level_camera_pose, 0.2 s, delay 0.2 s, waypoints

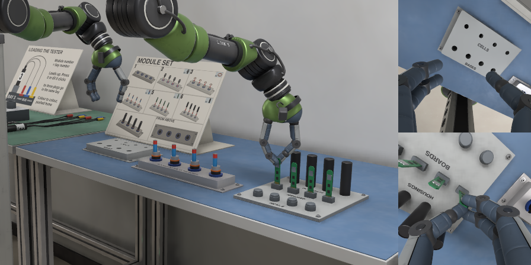R 188 308 1257, -5 100 -3, -100 -5 3, 0, tips 0 -4 143, 12 5 146, -12 2 145. L -267 221 1630, 0 100 1, 96 0 -29, 60, tips 0 39 146, 12 -38 147, -12 -38 147. Base. Camera 388, 0 20 98, 100 -2 0
R547577564495600497400495503000t500500500i500500500m500500500 L433555658500600501596500471060t500500500i500500500m500500500 B500500500

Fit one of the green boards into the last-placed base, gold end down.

R544569567495600497400495503000t500508496i500493496m500494496 Lm500501500
